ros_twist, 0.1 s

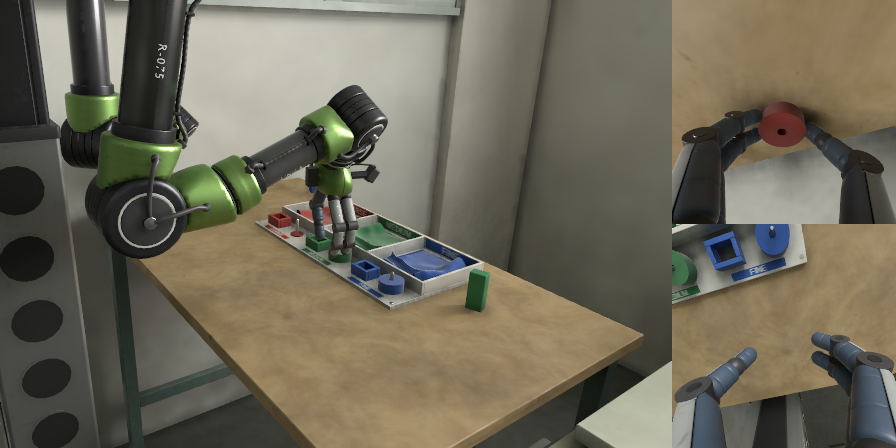R 340 -158 137, 0 0 -100, -17 -99 0, 60, tips 0 -39 145, 12 38 147, -12 38 146. L 275 521 20, 12 21 -97, -86 51 0, 44, tips 0 30 145, 12 -31 147, -12 -31 146. Base. Camera -203 -893 513, 56 75 -35, 81 -59 4

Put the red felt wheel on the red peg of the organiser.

right_twist: {linear: {x: 0.000, y: 0.000, z: 0.000}, angular: {x: 0.00, y: 0.00, z: 0.00}}
right_gripper: {position: 0.060}
right_thumb: {thumb_x: 0.000, thumb_y: 0.000, thumb_z: 0.000}
right_index: {index_x: 0.000, index_y: 0.000, index_z: 0.000}
right_middle: {middle_x: 0.000, middle_y: 0.000, middle_z: 0.000}
left_twist: {linear: {x: 0.000, y: 0.004, z: 0.029}, angular: {x: 0.00, y: 0.00, z: 0.00}}
left_gripper: {position: 0.027}
left_thumb: {thumb_x: 0.000, thumb_y: -0.028, thumb_z: -0.008}
left_index: {index_x: 0.000, index_y: 0.026, index_z: -0.007}
left_middle: {middle_x: 0.000, middle_y: 0.025, middle_z: -0.008}
cmd_vel: {linear: {x: 0.000, y: 0.000}, angular: {z: 0.00}}
